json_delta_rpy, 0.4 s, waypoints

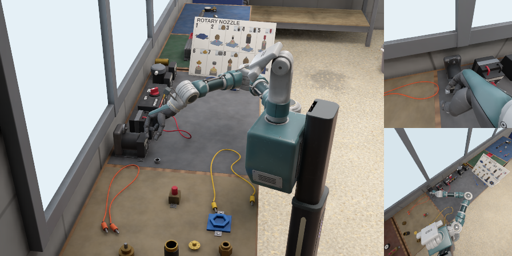R 544 -10 121, -5 63 -78, 98 -13 -17, 16, tips 15 25 125, 15 69 125, 6 44 73, -10 41 65, -22 40 59. Base. Camera -312 1356 1128, 38 -77 -52, -89 -45 0

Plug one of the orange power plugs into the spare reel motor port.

{"arm": {"position": {"x": -13.4, "y": 124.4, "z": -4.1}, "rotation": {"roll": -1.3, "pitch": -3.3, "yaw": 25.8}, "thumb": {"thumb_x": 0.2, "thumb_y": 0.1, "thumb_z": 0.0}, "index": {"index_x": -0.3, "index_y": 0.1, "index_z": 0.0}, "middle": {"middle_x": 0.0, "middle_y": 0.0, "middle_z": 1.3}, "ring": {"ring_x": 0.0, "ring_y": -0.5, "ring_z": 0.0}, "little": {"little_x": 1.0, "little_y": -1.0, "little_z": 1.0}}}
